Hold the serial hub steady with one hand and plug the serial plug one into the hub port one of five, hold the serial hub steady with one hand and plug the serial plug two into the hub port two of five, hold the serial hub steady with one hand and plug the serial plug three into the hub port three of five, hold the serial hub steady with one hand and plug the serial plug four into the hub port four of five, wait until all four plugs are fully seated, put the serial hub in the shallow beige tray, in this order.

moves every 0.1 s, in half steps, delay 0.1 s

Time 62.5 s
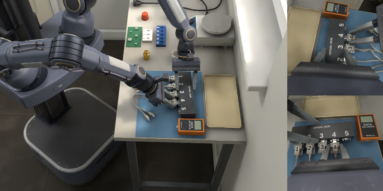C554 R525792455564577501501500400030e440688433 L539788469501582443400500498060e501676528

R525498500 L473500498500514508500
L473500498500514508500
R514496499 L474500496499510506460
L474500496499510506490
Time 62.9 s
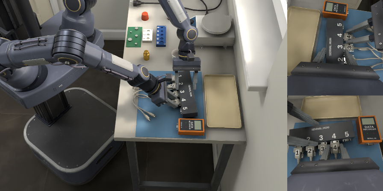C554 R527792455563577501501500400030e441688436 L538788469498582443400499501061e500676528

L474500496499510506490
L476502495499508506490
hold
hold
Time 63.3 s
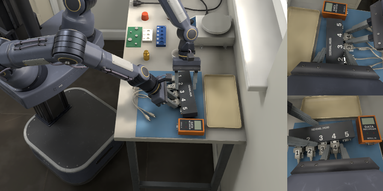C554 R527792455563577501501500400030e441688436 L538788469498582443400499502061e501676528

hold
hold
hold
hold
R504496499 L485502495501502504500
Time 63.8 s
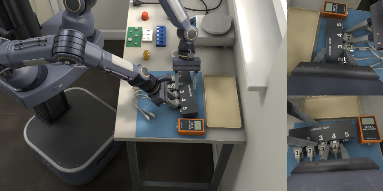C554 R527792455563577501501500400030e441688436 L538788469498582443400499502061e501676528

R494496499 L493502496500496500500
R485496499 L497502497500496498500
R481496498 L500502498500496498500
L500502498
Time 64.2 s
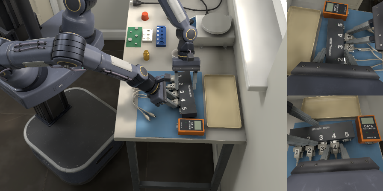C554 R526792455565576500501500400030e440689432 L538788469500582443400499499060e500676529

R491496498
hold
hold
R491496498500500500514
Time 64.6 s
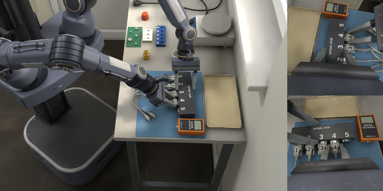C554 R525792455565576501501500400030e439689432 L538788469500582443400499499060e500676529

hold
R491494498
R491476498
R490454500500500502494e486452528
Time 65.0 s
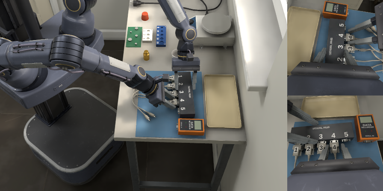C554 R525790454565576500501500400043e439687432 L538788469500582443400499499060e500676529

R480440501e476434539
R469442491499500504516e469434534
R469456483500500510500e471452515
R473472482501500514500e476476485
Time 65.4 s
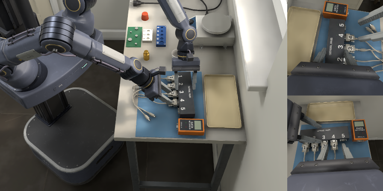C554 R520778452562579500501500400032e433674438 L538788469500582443400500499060e500676528

R472480486499500515500e476494452
R472482486499500515500e477504440
R472478484499500515500
R471478482499500515500
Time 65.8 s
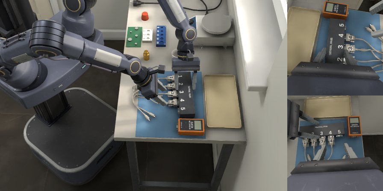C554 R514774449553585500501499400060e427673428 L538788469500582443400500499060e500676529

R473480484501500514500
R486488491
hold
hold
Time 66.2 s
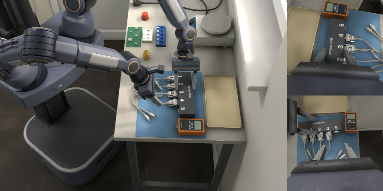C554 R511771447547588501501500400060e425673423 L538788469500582443400500499060e500676529

hold
L503486497
L504472499
L500464498
L498466500
